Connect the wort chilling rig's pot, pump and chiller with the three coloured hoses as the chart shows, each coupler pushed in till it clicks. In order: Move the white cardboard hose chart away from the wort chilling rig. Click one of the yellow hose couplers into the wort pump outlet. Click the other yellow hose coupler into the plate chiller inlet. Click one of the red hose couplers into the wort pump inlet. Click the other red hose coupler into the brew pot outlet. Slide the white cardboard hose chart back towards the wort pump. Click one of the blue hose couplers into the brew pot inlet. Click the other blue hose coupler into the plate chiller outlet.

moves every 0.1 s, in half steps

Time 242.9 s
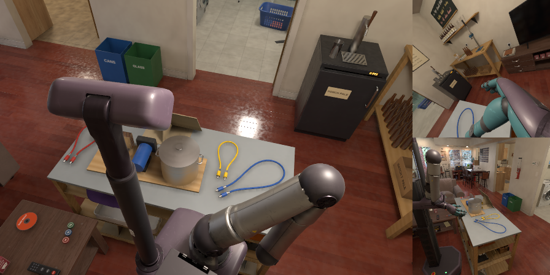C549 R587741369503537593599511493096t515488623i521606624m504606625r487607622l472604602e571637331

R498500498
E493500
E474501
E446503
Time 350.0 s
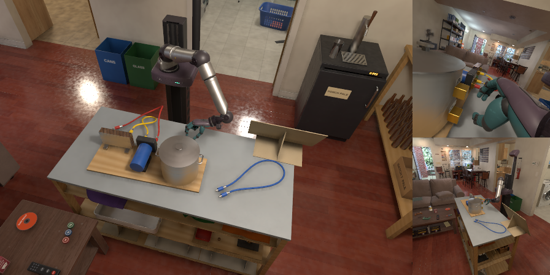C549 R489803515451582470413457524034t515522624i524571625m506572625r490540566l479539560e500713578

hold
hold
hold
hold
R468502512499506496500
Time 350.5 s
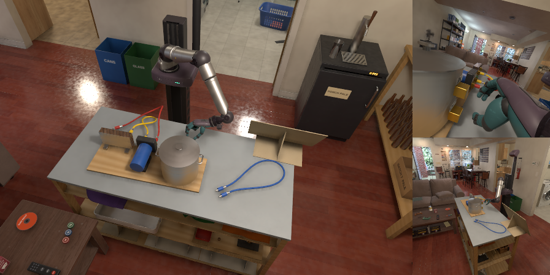C549 R490803515451582470413457523034t515522624i524571625m506572625r490540566l479539560e500714578

R436504523496512495500
R402504536495520491500
R385502547494524490500
R375498553494526490500e449442496
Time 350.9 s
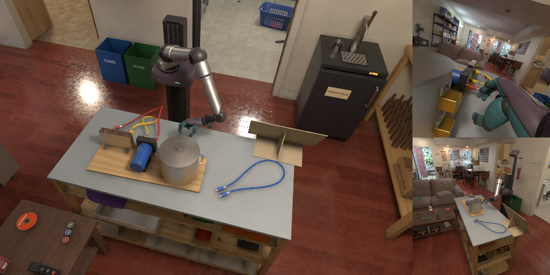C549 R477804520452583472414461533034t515522624i524571625m506572625r490540566l479539560e494707577

R370498557492526490500e448444499
R370496557492526490500e445444502
R368494558491526488500e441446502
R368494558493526488500e438450500
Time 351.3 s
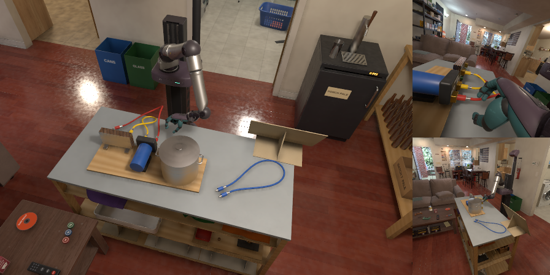C549 R455804530453585475418468547034t515522624i524571625m506572625r490540566l479539560e485697577

R368494558493526488500e436454501
R370496557493526488500e436458501
R370496557494526490500
R370494557494526490500
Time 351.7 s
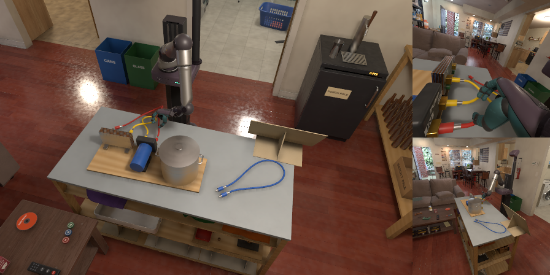C549 R433803539456587478424476560034t515522624i524571625m506572625r490540566l479539560e474690578

R368494558494526490500
R368494558491526488500
R368496558491526488500e431474505
R368504553493528488500e431486499
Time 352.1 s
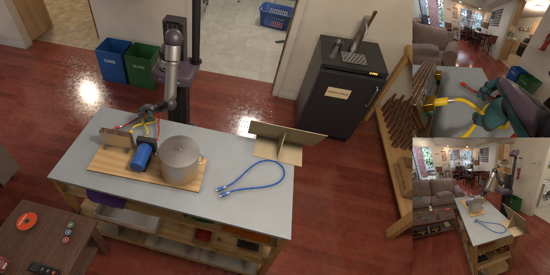C549 R411803549458589481432484572034t515522624i524571625m506572625r490540566l479539560e462684578

R370514546494528490500
R369532534496528489500
R373548521496528491500
R384564506499528492500
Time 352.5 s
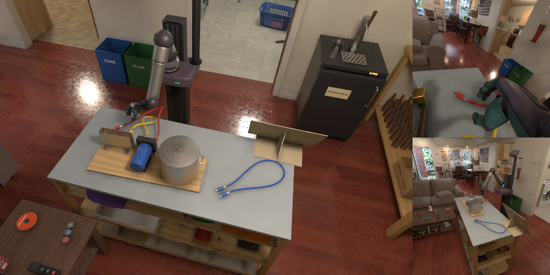C549 R390807555461591485444490582034t515522624i524571625m506572625r490540566l479539560e449686575

R400570496500526494500
R418558498498520494500
R433538504498516494500e450538476
R458518508e470520490
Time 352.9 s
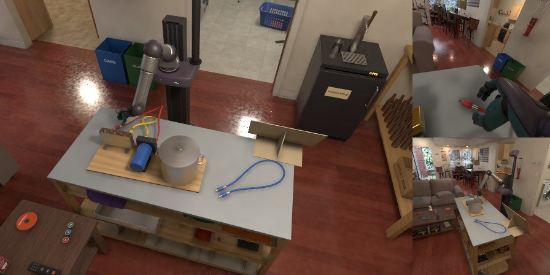C549 R375818555463592490455492589034t515522624i524571625m506572625r490540566l479539560e436696568

R479506506
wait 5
R500498500
hold
hold
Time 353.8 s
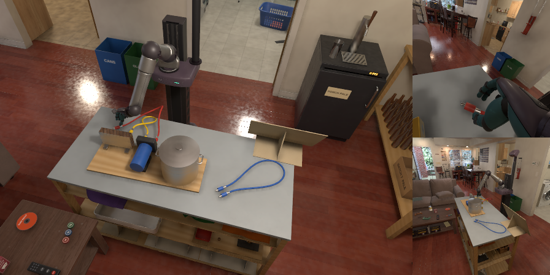C549 R372818555463593490457493590034t515522624i524571625m506572625r490540566l479539560e435697568

R487516501
R475532501498498501500
R471544503
R474546504
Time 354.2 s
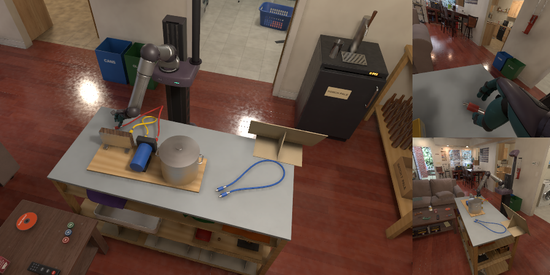C549 R369823555463592489456493590034t515522624i524571625m506572625r490540566l479539560e433701566

R484542502500498500500
R491538504
R496530501
R498522501
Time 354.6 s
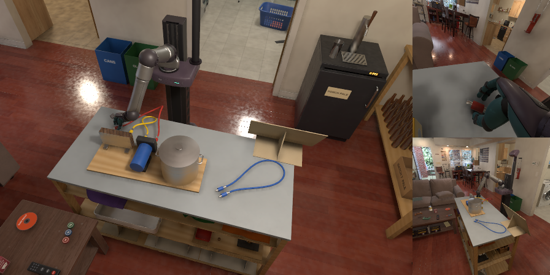C549 R367829555463592489456493589034t515522624i524571625m506572625r490540566l479539560e431706563

R501514502
hold
hold
hold
Rt500504500i500496500m500496500
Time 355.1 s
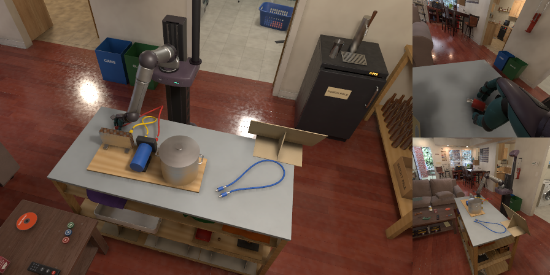C549 R367831555463592489455493589034t515522624i524571625m506572625r490540566l479539560e431708563

hold
Rm500496500
Rt500503500i500496500m500496500
Ri500496500m500496500
Rt500502500m500496500
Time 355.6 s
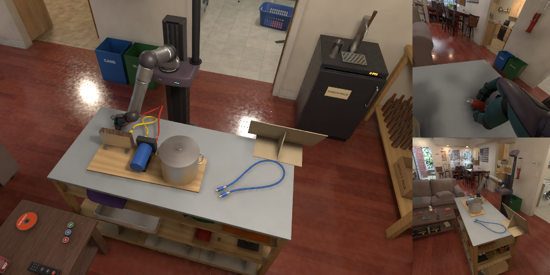C549 R367831555463592489455493589023t515527624i524565625m506566625r490540566l479539560e431708563

Rt500503500i500496500m500496500
Ri500496500m500495500
Rt500503500i500496500
Rt500498500i500496500m499500500
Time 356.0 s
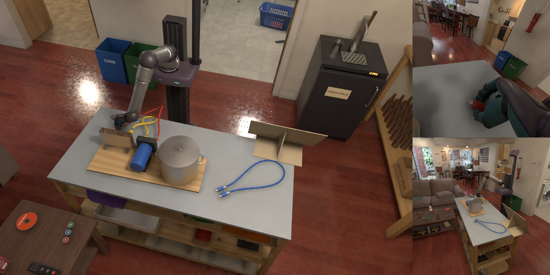C549 R367831555463592489455493589018t515529624i524561625m507562625r490540566l479539560e431708563

Rt501510498i499496499m499496498r500500499l500500499
Rt502522493i498492497m499491496r500500497l501500497
Rt504531488i498488495m500486494
Rt503529488i498487494r500500497
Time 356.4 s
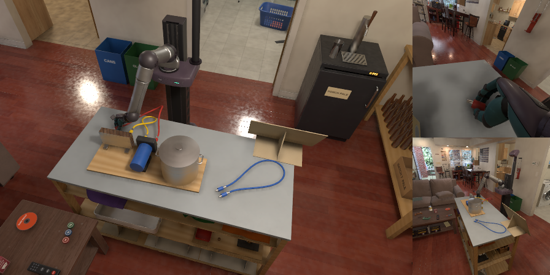C549 R367831555463592489455493589015t515531624i523561625m506562625r490540564l479539557e431708563

Rt502521493i498488496m500488495r500500497l501501497
Rt501519494i498489497m499489496
Rr500500497
Rr500500497l500500498
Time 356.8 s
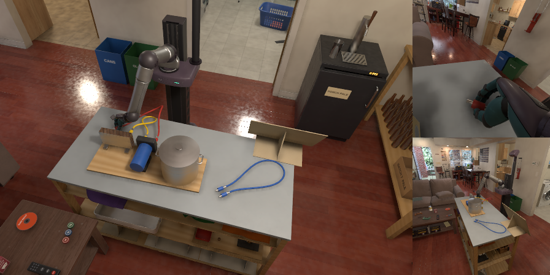C549 R367831555463592489455493589015t515531624i524560626m507561625r490540561l479540555e431708563

hold
Rt502521493r500501497l500500498
hold
R499490503
R501472502r499501499l500501499
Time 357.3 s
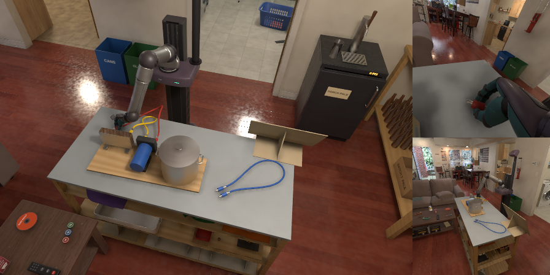C549 R367831555463592489455493589015t515531624i524560626m507561625r491541557l479540552e431708563

R516448502497496499500e519454521
R540428504497490497500e538430532
R571418507494482496500r500501499l500501499
R594416511494476496500
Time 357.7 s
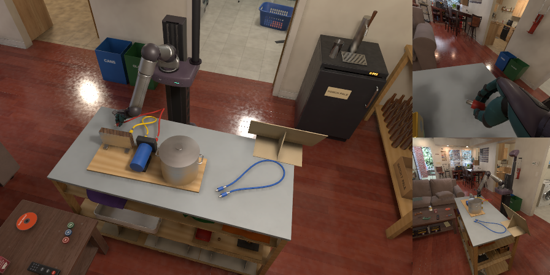C549 R373821555465593486451495587015t515531624i524560626m507561625r490542557l478541551e436697567

R608418512493474494500t502522492i498489496m499489495r500501499
R616422511493472494500t502525491i498488495m499487494
R621430502493472494500t503528489i498486494m499486493
R626440492494474496500t503529488m499485493r500501500e561438569
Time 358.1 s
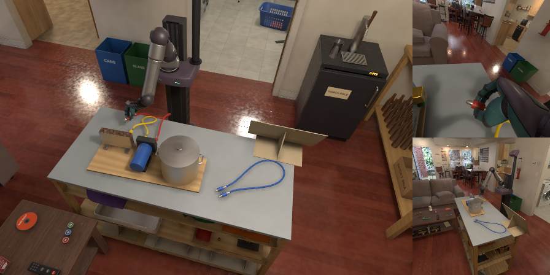C549 R392807556471593477438500578015t515531624i524560625m507561625r490543556l478542551e447681580

R628450482495474498500e558450561
R631456477497474497500e551460555
R629460474497474497500t502522492i498490496m498489494e543468550
R630466471496472495500e538474543
